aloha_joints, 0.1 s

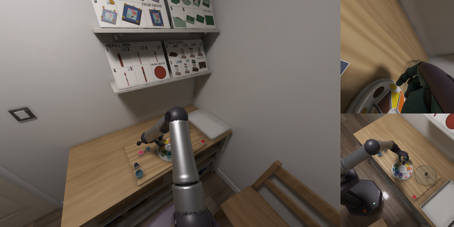R joints 23 58 28 92 79 -54 -95, 604 -151 71, -21 -45 -87, 90 -43 0, 38, tips 15 10 124, 15 83 125, 7 44 72, -10 41 63, -22 40 57. Torso joints 729. Base. Camera 18 108 830, 69 -41 -59, -51 -86 0
[0.397, 1.018, 0.492, 1.608, 1.377, -0.948, -1.655, 0.40, 0.015, 0.010, 0.124, 0.015, 0.083, 0.125, 0.007, 0.044, 0.072, -0.010, 0.041, 0.063, -0.022, 0.040, 0.057, 0.729, 0.000, 0.000, 0.000]

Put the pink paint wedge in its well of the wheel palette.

[0.358, 0.989, 0.562, 1.677, 1.328, -0.850, -1.586, 0.39, 0.015, 0.011, 0.124, 0.015, 0.083, 0.125, 0.007, 0.043, 0.074, -0.010, 0.041, 0.064, -0.022, 0.040, 0.057, 0.729, 0.000, 0.000, 0.000]
